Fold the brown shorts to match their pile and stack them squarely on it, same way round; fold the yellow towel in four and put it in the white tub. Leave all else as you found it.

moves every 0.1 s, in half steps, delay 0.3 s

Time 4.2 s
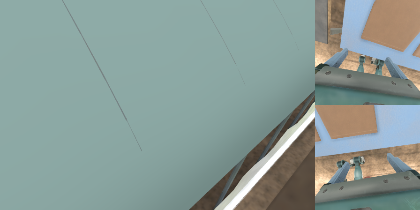C541 R487716594500600500429500430110e421663629 L597725666500600501430500429110e589681739

hold
B504500501
B513498505
B526497510
B538495515
B549494518
B557493521
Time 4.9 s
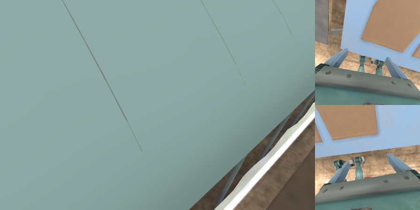C541 R492716590500600500430500429110e426663624 L601725664500600500431500428110e592681737

B562493523
B564493524
B563493524
B559493523
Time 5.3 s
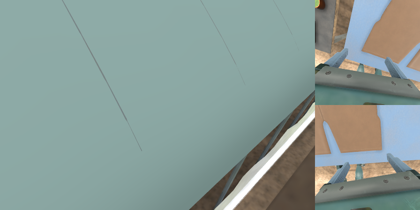C541 R516716573500600500435500424110e447663603 L620725653500600501435500424110e606681726

B553494521
B545495517
B535496513
B523497509
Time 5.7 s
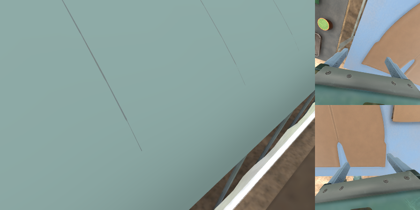C541 R544716556499600500440500420110e473663581 L642725643500600501440500420110e623681715

B510499504
hold
hold
hold
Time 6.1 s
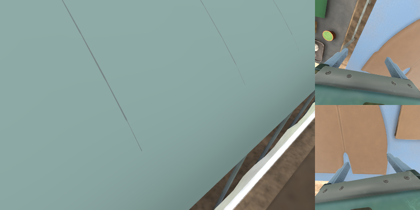C541 R556716549499600500442500418110e484663573 L652726640499600501443500418110e631681710

hold
hold
hold
hold
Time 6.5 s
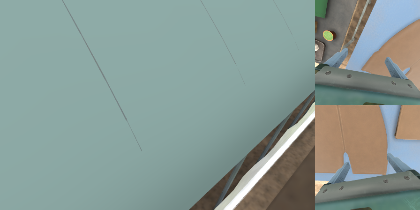C541 R555716550500600500442500418110e484663573 L651725640500600501443500418110e630681711

R498500496500502500500
R491498491500506498500
R484496484502510496500
R477496479501512494500
R471498473501516492500e466506504
R464498470503520490500e460508505
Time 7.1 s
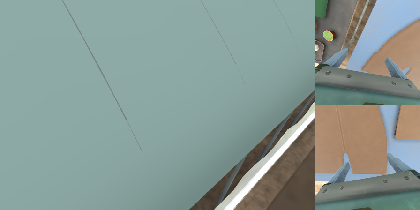C541 R554716549501600500440501420110e482664573 L651725640500600501443500418110e630681711

R458498465503524488500e456516501
R455502461505528487500e452524500
R451506460506530485500e450528500
R449510458508534483500e446536502
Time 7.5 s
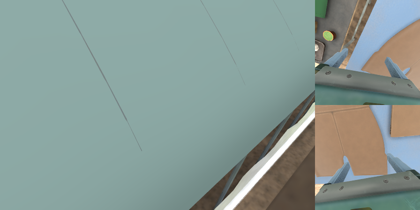C541 R547715543508600502430506429110e474666573 L651725640500600501443500418110e630681711

R448514456510536481500e446544500
R450520454514538478500e448550500
R454528455515540476500e451556498
R461536458519542476500e457566497
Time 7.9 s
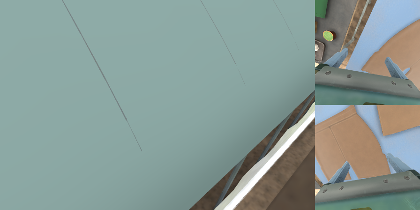C541 R537717534520598504417519448110e462674573 L651726640500600501443500418110e630681711

R469544461521542475500e465572494
R482552464525540477500e477576491
R499558472527536477500e486584488
R517564478530534478500e498584486
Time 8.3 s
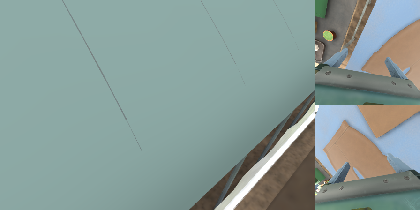C541 R528723524539592507411540478110e453688572 L651725640500600501443500418110e630681711

R538564483532530478500e514582482
R555564491532524480500e526582479
R577560501532520482500e542578477
R598550509532516484500e555566475
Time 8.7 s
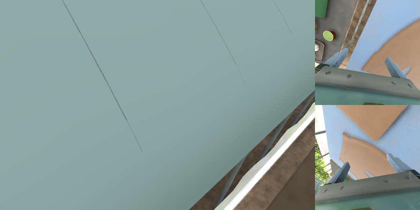C541 R529736518557581513418555512110e453706569 L651725640500600501443500418110e630681711

R613538517531510488500e570558476
R626526525527506491500e580542474
R635514536524504495500e588530475
R640498544522500497500e596518478
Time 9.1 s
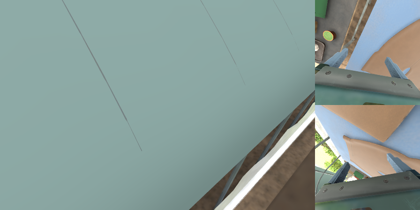C541 R547748519569569523428559537110e464721564 L651725640500600501443500418110e630681711

R641486552516498498500e600506480
R642480560508494503500e601492488
R637478566499490508500e606476491
R632482573487486512500e606464497
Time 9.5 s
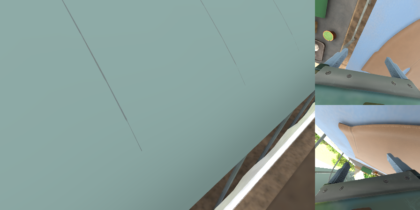C541 R576750528571562534430553548110e485726559 L651725640500600501443500418110e630681711

R622492578471482513500e603458504
R610502576456476517500e600456514
R592510566444472519500e595454521
R575514554438468517500e585452524
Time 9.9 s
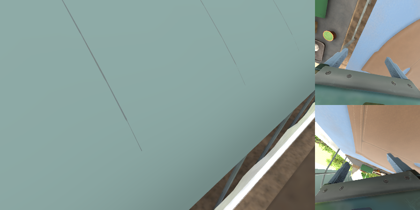C541 R605746543563568537423550539110e508719559 L651725640500600501443500418110e630681711

R561512541433466516500e572454528
R554506530431466516500e564456533
R547498523433468514500e560458533
R542492515437470512500e548460533
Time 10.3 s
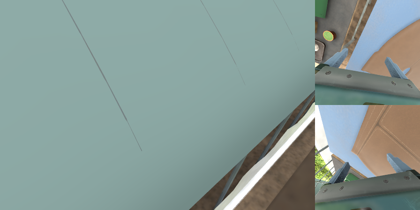C541 R624748556547587516412548500110e527709564 L651726640500600501443500418110e630681711

R537482510443472511500
R533478508449474508500
R529476507455478507500
R525476505461482507500e525472525
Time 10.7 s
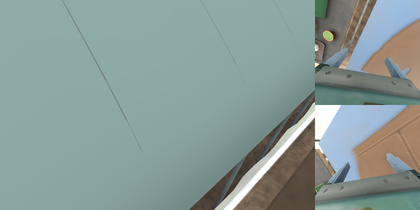C541 R634747560539590482413529459110e538700572 L651725640500600501443500418110e630681711

R521478504468486504500e521472522
R516484502476490503500
R510490501484494502500
R504492502490496501500
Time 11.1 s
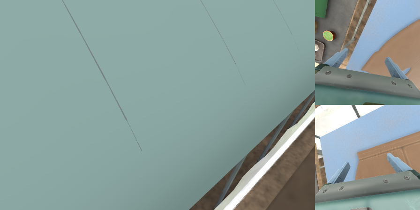C541 R639742562538583459420507440110e544695577 L651725640500600501443500418110e630681711

hold
R500500500
hold
hold
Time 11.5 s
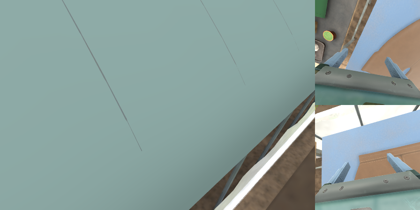C541 R641740562540579452423500436110e545694578 L651725640500600501443500418110e630681711

R502504500502500500460 L489506505500502500460
R506508499500500500460 L473512513500504500460
R508512501500500500460 L458518523500504500460
R510514501500500500460 L449522528500506500460
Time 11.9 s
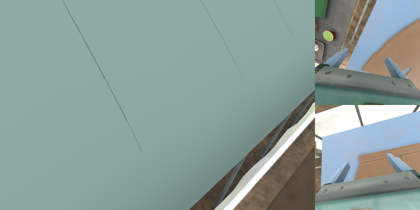C541 R641740562540579453423500436110e545694578 L651725640500600501443500418110e631681711

R510514499500500500468 L443526531500506500466
R512516499 L443528531500506500500e505500540
R512518499 L443528531500508500500
R512516499 L443528529500508500500
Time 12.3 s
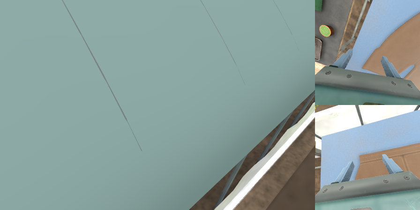C541 R643743562539579453423500436074e547696580 L642730645500600500439500421076e633682720

R512516499 L443528529500508500500
R512518499 L443530531500510502500
R512520499 L445532529500510502500
R514520498 L447536528500510500500e502506520
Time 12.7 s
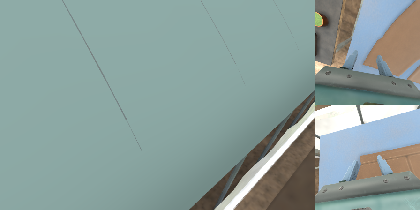C541 R646746562539579453423500436056e550698582 L629736652500600500435501424055e633683727

R518522498 L453542526500512500500e502506516
R518526498 L457548525500512500500
R520530498 L462554523500510500500
R522532495 L468558522500508500500
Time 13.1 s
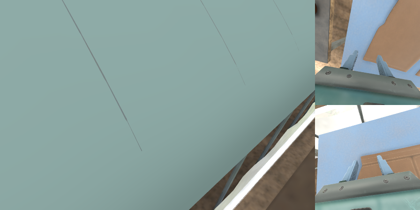C541 R649751561539579453423500436056e553701584 L617743658500600500429500429055e634684731

R522530497 L476556517
R518526498 L483550512500504500500
R514518496 L491540507500504500500
R510514497 L496528502500504500500
